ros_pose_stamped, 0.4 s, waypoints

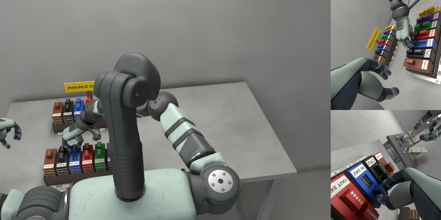R 505 201 954, 7 4 -100, -2 100 4, 11, tips 12 26 104, 17 50 104, 5 50 105, -9 36 47. L 452 382 1073, 0 0 -100, -86 50 0, 30, tips 13 -18 105, 20 -60 105, 6 -60 105, -9 -34 56. Base. Camera -411 -7 1873, 76 -12 -64, -16 -99 0
right_pose: {position: {x: 0.5053, y: 0.2010, z: 0.9544}, orientation: {x: -0.012, y: 0.999, z: 0.019, w: 0.034}}
right_gripper: {position: 0.0115}
right_thumb: {thumb_x: 0.0120, thumb_y: 0.0257, thumb_z: 0.1040}
right_index: {index_x: 0.0174, index_y: 0.0500, index_z: 0.1045}
right_middle: {middle_x: 0.0054, middle_y: 0.0495, middle_z: 0.1049}
right_ring: {ring_x: -0.0086, ring_y: 0.0365, ring_z: 0.0469}
left_pose: {position: {x: 0.4523, y: 0.3819, z: 1.0728}, orientation: {x: 0.499, y: -0.867, z: 0.002, w: 0.000}}
left_gripper: {position: 0.0295}
left_thumb: {thumb_x: 0.0127, thumb_y: -0.0181, thumb_z: 0.1047}
left_index: {index_x: 0.0199, index_y: -0.0604, index_z: 0.1048}
left_middle: {middle_x: 0.0056, middle_y: -0.0601, middle_z: 0.1051}
left_ring: {ring_x: -0.0087, ring_y: -0.0340, ring_z: 0.0556}
base: {forward: 0.0000, left: 0.0000, turn_left: 0.000}

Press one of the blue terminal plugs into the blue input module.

right_pose: {position: {x: 0.5063, y: 0.2005, z: 0.9538}, orientation: {x: -0.011, y: 0.999, z: 0.020, w: 0.026}}
right_gripper: {position: 0.0162}
right_thumb: {thumb_x: 0.0126, thumb_y: 0.0234, thumb_z: 0.1030}
right_index: {index_x: 0.0192, index_y: 0.0541, index_z: 0.1045}
right_middle: {middle_x: 0.0047, middle_y: 0.0536, middle_z: 0.1050}
right_ring: {ring_x: -0.0086, ring_y: 0.0365, ring_z: 0.0468}
left_pose: {position: {x: 0.4530, y: 0.3820, z: 1.0731}, orientation: {x: 0.494, y: -0.870, z: 0.001, w: -0.001}}
left_gripper: {position: 0.0303}
left_thumb: {thumb_x: 0.0127, thumb_y: -0.0176, thumb_z: 0.1040}
left_index: {index_x: 0.0199, index_y: -0.0608, index_z: 0.1048}
left_middle: {middle_x: 0.0055, middle_y: -0.0601, middle_z: 0.1051}
left_ring: {ring_x: -0.0087, ring_y: -0.0342, ring_z: 0.0552}
base: {forward: 0.0004, left: -0.0005, turn_left: 0.000}
